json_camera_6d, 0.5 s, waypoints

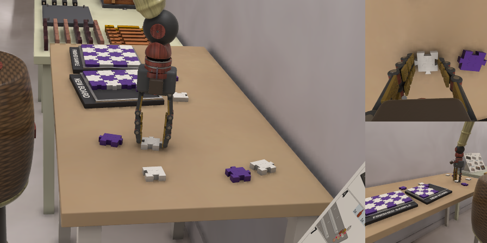R -75 36 1517, -9 92 39, -100 -8 -3, 52. Base. Camera 659, 9 -92 -39
{"arm": {"position": [-0.075, 0.036, 1.517], "rotation": [-0.007, 0.392, -0.920, -0.996, -0.084, -0.029], "gripper": 0.052}, "base": [0.000, 0.000, 0.000]}

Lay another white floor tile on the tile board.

{"arm": {"position": [-0.076, -0.011, 1.518], "rotation": [0.184, 0.401, -0.897, -0.979, -0.008, -0.204], "gripper": 0.047}, "base": [0.000, 0.000, 0.000]}
